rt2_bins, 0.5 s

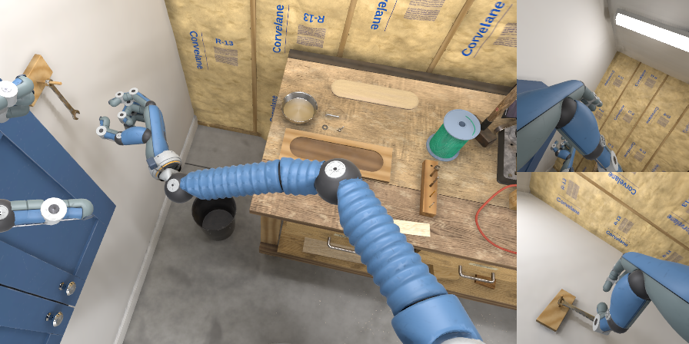R 1002 4 623, 76 65 2, 65 -76 2, 18, tips 29 44 176, 31 106 178, 11 70 119, -18 65 106. L 593 84 1102, 8 -92 -38, -97 2 -25, 154, tips 26 17 196, 37 -167 199, 7 -168 200, -22 -169 194. Camera 231 -19 1558, 37 -23 -90, -53 -85 0

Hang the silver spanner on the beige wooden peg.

0 105 104 117 128 128 128 225 128 128 128 128 128 128 128 128 128 128 128 128 128 128 128 128 128 128 0 128 128 128 128 128 128 128 128 128 128 128 128
